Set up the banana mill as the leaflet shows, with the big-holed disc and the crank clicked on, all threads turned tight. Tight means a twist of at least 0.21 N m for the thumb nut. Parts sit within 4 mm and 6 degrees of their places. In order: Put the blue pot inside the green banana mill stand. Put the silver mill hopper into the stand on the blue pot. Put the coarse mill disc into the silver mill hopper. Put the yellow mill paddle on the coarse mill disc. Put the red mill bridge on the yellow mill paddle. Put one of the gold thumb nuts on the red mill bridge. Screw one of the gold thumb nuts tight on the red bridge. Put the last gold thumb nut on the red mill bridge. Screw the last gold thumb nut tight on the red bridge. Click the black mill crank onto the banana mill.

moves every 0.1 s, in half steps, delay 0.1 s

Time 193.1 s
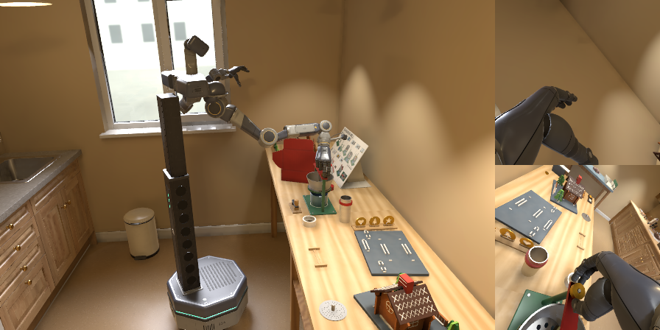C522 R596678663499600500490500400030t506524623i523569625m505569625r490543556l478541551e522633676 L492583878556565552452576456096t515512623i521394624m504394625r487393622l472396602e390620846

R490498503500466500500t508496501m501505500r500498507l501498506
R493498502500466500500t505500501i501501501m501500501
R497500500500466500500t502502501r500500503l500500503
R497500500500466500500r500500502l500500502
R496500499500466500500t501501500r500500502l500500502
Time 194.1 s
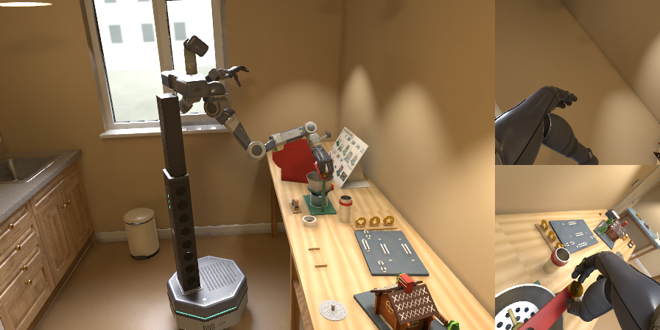C522 R594678664498600500553501415035t515522624i524572626m506572625r490541566l478539559e507645665 L492583878556564552453576456096t515512623i521394624m504394625r487393622l472396602e390620846

R497500498500466500500
R497500498500466500500
R497498498501466498500
R496498499501466498500
R496500499500466500500
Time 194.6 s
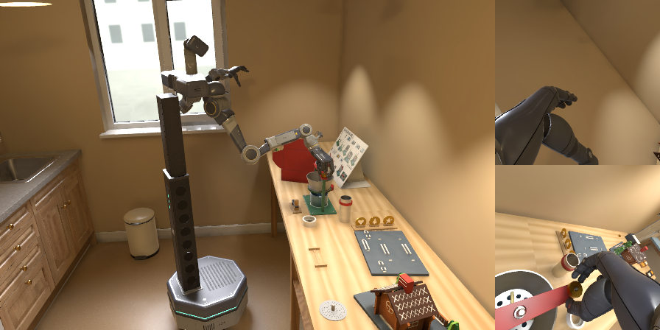C522 R594678664498600500577501437035t515522624i524572626m506572625r490541566l478539559e501648661 L492583878556564552453576456096t515512623i521394624m504394625r487393622l472396602e390620846

R497498498500468500500
R497498498500480500500
R498500499
hold
hold
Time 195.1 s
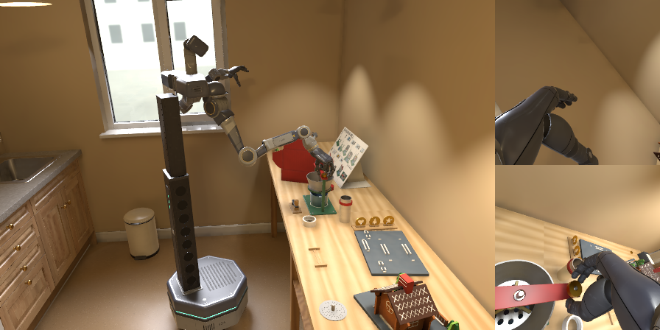C522 R594678664498600500586502450035t515522624i524572626m506572625r490541566l478539559e498649660 L492583878556564552453576456096t515512623i521394624m504394625r487393622l472396602e390620846

Rt500503501i500495500m500495500
Rt500504501i500494500
Rt500505500i500494500m500494500
Rt500506500i500494500m500494500
Rt500506500i500493500m500499500
Rt500502499i499497499m500498499
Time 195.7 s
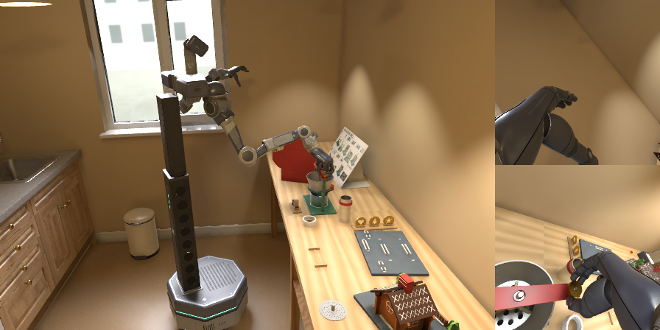C522 R594678664498600500586502449024t515526625i524565626m507566626r490541566l478539559e499649660 L492583877556564552453576456096t515512623i521394624m504394625r487393622l472396602e390620846

Rt502517495i498491497m499492496r500500498l500500499
Rt503531488i497485494m499484493r500500497l501500497
Rm499485494
Ri498484494r500500497
Ri498483494r500500497l500500498
Rt504530488m500486494l500500498
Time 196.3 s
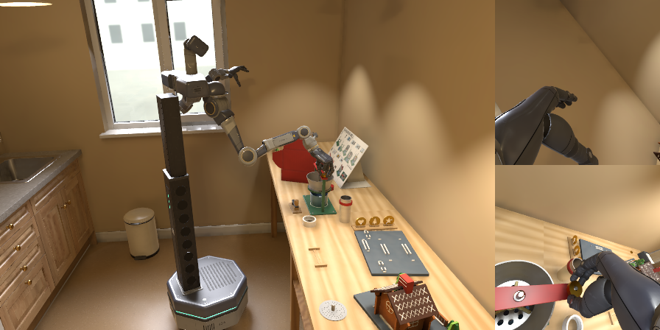C522 R594678664498600500586502449020t514529624i524564625m506564625r490541562l479539556e498649660 L492583878556564552453576456096t515512623i521394624m504394625r487393622l472396602e390620846

Rr500500497l500501498
Rt504529489i496484495l501501498
Rr500501497l500501498
R498498499501508498500
R498498499500524500500t505529489r500501498l500501498
R497498500500536500500
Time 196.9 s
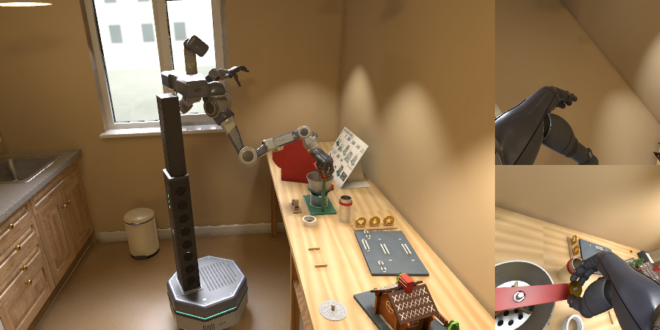C522 R594678664499600500584501445020t513529624i524564626m506564625r490541558l479541553e500649661 L492583877556564552453576456096t515512623i521394624m504394625r487393622l472396602e390620846

R498498499500540500500t507533486i497482493m499484493r499501498e524488511
R498498499500530500500t509536484i497480492m499481492
R497498498500514500500t512539481i496479491m499479490r499501499
Rt514539481
hold
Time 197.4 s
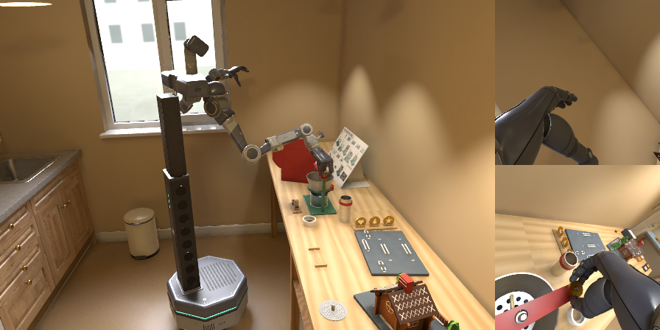C522 R594678664499600500568501427019t508530624i525562625m507565625r490542556l478542551e503647663 L492583878556565552453576456096t515512623i521394624m504394625r487393622l472396602e390620846

Rt515539481
R497498498500510500500
R498498499500526500500
R498498499500528500500t516540480
R498498499500516500500
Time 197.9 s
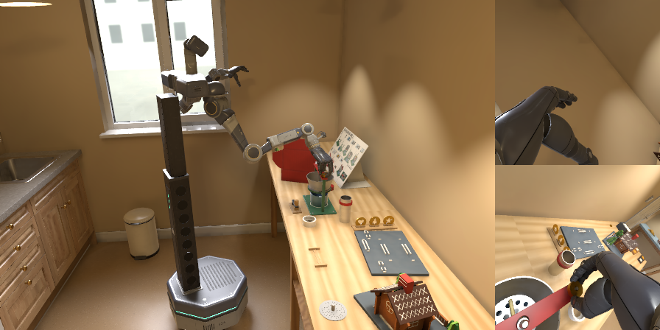C522 R594678664499600500558501419020t508529624i523562625m508566625r490542556l478542551e505646665 L492583878556564552453576456096t515512623i521394624m504394625r487393622l472396602e390620846

Rt518540480m497478490
Rt509538480
hold
R494498495502510501500t506537481i498482492
R492498494502526501500
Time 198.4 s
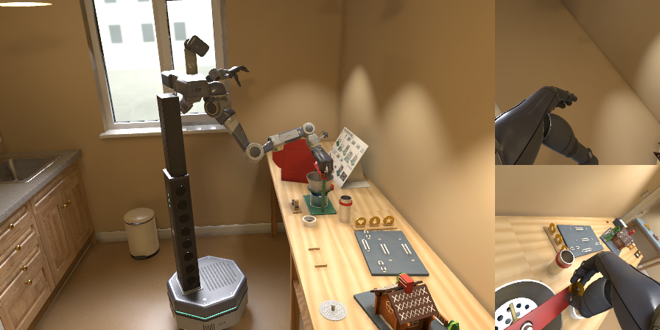C522 R595678665499600500555501417017t518531624i523561625m503566625r490542556l478542551e506646665 L492583878556564552453576456096t515512623i521394624m504394625r487393622l472396602e389620846

R492498494500530500500
hold
Rt506538482
hold
hold
R492496494499518502500
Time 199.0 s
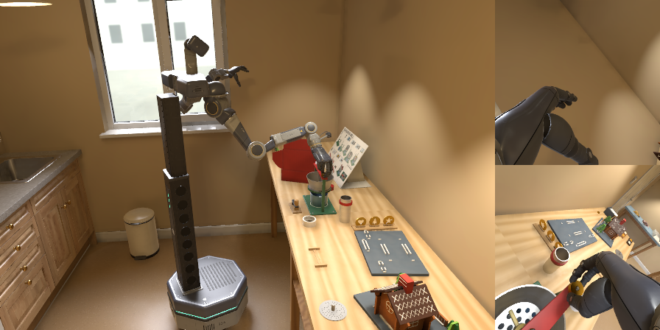C522 R594678665499600500545501410017t517531624i525561625m501565625r490542556l478542551e509644667 L492583878556564552453576456096t515512623i521394624m504394625r487393622l472396602e389620846

R492496494499532502500
R492498494502524501500t505537482i495481492m504478489
R490496493502510501500
R490496493500504500500
R494498498m497479490
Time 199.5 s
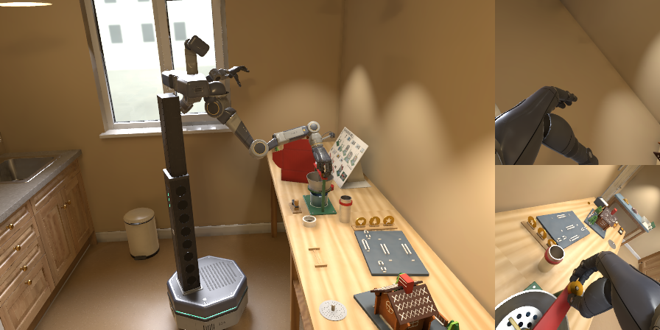C522 R594678664499600500531501405020t516529624i524563625m509566626r490542556l478542551e511643669 L492583878556565552452576456096t515512623i521394624m504394625r487393622l472396602e389620846

R496498499
R497498500500502500500
R500498500500516500500
R500498500500528500500
R498498499500522500500
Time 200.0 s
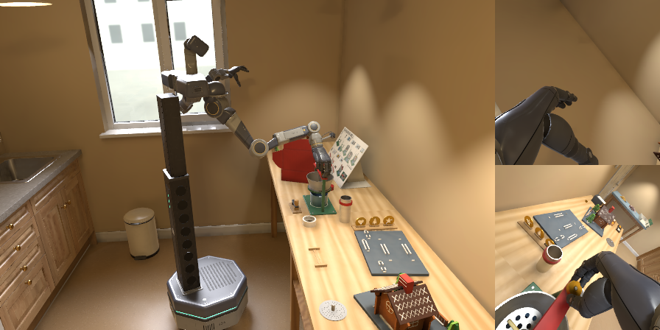C522 R594678664499600500523500403020t514529624i522564625m503562625r490542556l478542551e514641671 L492583878556564552453576456096t515512623i521394624m504394625r487393622l472396602e390620846

hold
hold
R497498498502518501500
R497498498502532501500
R497498500500524500500
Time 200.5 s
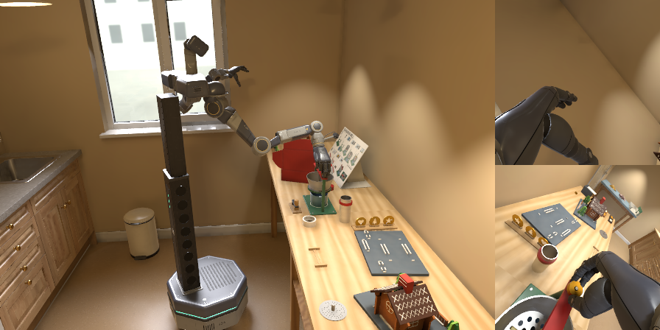C522 R594678664499600500508501400020t511529624i522564625m503563625r490542556l478542551e517638674 L492583878556564552453576456096t515512623i521394624m504394625r487393622l472396602e389620846

hold
R496498499
hold
Rt509531488i499483494m502484493
R496498499500500500500t503511497i500494498m501495498
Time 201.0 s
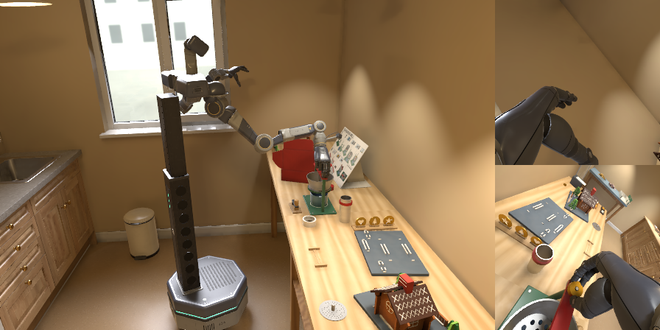C522 R594678664499600500502500400019t509529624i522563625m503564625r490542556l478542551e518637674 L492583877556564552453576456096t515512623i521394624m504394625r487393622l472396602e389620846

R496498499500498500500t500499500i499501500m499501500
R496498499500496500500t499498500i499502500m499502500
R496498499502492501500t500497500i499503500m499503500e497500490
R496498499500466500500t500497500i499504500m499504500e478516476
R498498499500436500500t503491500i500510500m501508500r500500503l500499502
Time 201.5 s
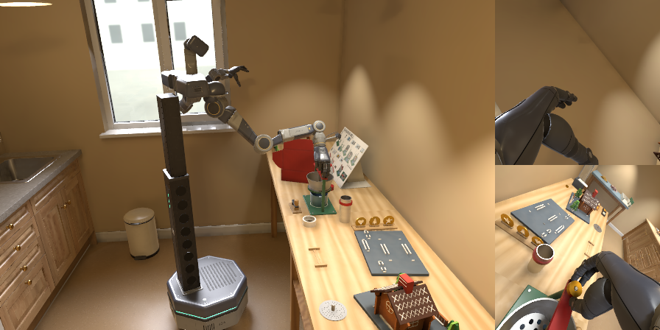C522 R594678664498600500509500400026t509526624i522567626m503567625r490542556l478542551e515639671 L492583878556564552453576456096t515512623i521394624m504394625r487393622l472396602e389620846

R496498499500422500500t504493500i501507500m502506500r500499504l501498505
R496498499501420498500t504496500m503504500r500498507l500499504
R497498498501420498500t503500500i501500500m502501500r500500504l500499502e446528461
R498498499498420499500r500501503l500500502
R498498499498420499500r500500502
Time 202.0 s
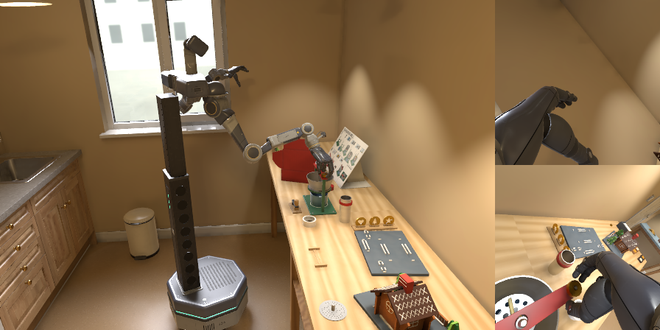C522 R594678664498600500573501432040t514519624i523574626m506574625r490541563l478540556e501648661 L492583878556564552453576456096t515512623i521394624m504394625r487393622l472396602e390620846

R498498499500420500500r500500502
R497498498500422500500l500500502
R498498496501426498500r500499501e486490466
R498498496501454498500r500499501
R498498496500484500500l501500501
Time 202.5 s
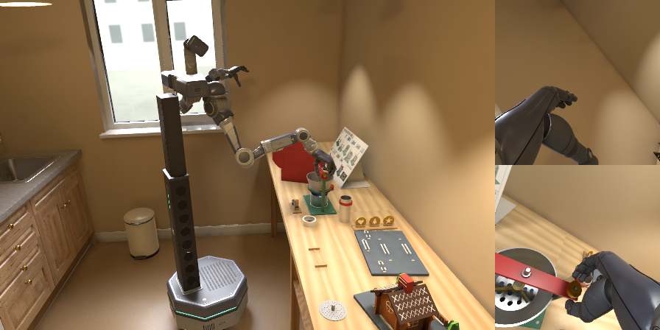C522 R594678664499600500600501496039t515520624i523574626m506574625r490541565l478540558e495648654 L492583878556564552453576456096t515512623i521394624m504394625r487393622l472396602e390620846

Rr500500501
hold
R497494500t500499500i501501500m500501500l500499501
R497468500
R496440499499502494500
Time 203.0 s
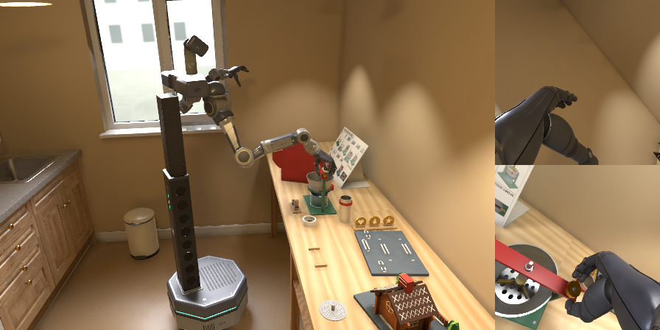C522 R594677664498600500600502499040t514519624i524574626m506574625r490541566l479539560e496647653 L492583878556564552453576456096t515512623i521394624m504394625r487393622l472396602e390620846

R496430499498504486500
R494436498497508478500
R493450500498510470500
R492462501497512468500
R492466501497512468500e462526516
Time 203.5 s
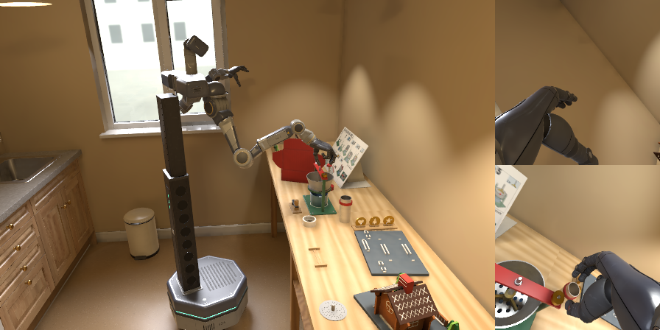C522 R594661664517598498598482493041t514519624i524575626m506575625r490541566l478539560e490651655 L492583877556564552453576456096t515512623i521394624m504394625r487393622l472396602e390620846

R494466501497510468500
R494466498499510469500
R493466500499510469500
R493466500499510469500
R494468501500510467500
